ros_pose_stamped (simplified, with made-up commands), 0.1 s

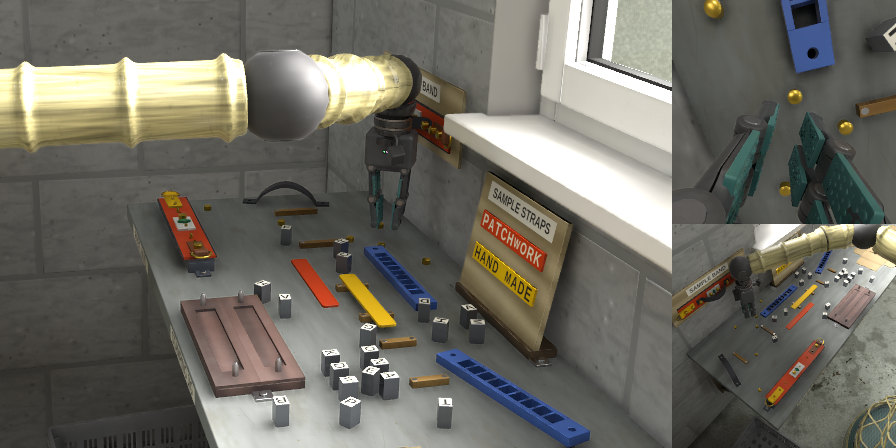R 906 -31 51, 0 1 -100, -79 62 1, 22. Camera 88 -1552 612, 41 86 -32, 91 -42 4
pose: {position: {x: 0.9059, y: -0.0307, z: 0.0513}, orientation: {x: 0.438, y: -0.899, z: -0.004, w: 0.001}}
gripper: {position: 0.0217}

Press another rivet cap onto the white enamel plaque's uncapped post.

pose: {position: {x: 0.9055, y: -0.0300, z: 0.0513}, orientation: {x: 0.439, y: -0.899, z: -0.001, w: -0.001}}
